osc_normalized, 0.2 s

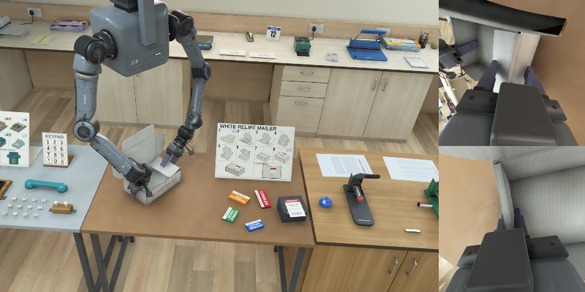R 169 -199 21, -38 -4 -92, -10 100 0, 14. L 144 37 64, -5 -64 -77, -8 77 -64, 60. Base. Camera 1461 -1018 1442, -54 60 -59, 72 69 4

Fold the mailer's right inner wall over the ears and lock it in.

[0.000, 0.000, 0.000, 0.000, 0.000, 0.000, 0.75, -0.012, 0.020, -0.071, 0.236, 0.155, -0.085, -0.27, 0.000, 0.000, 0.000]
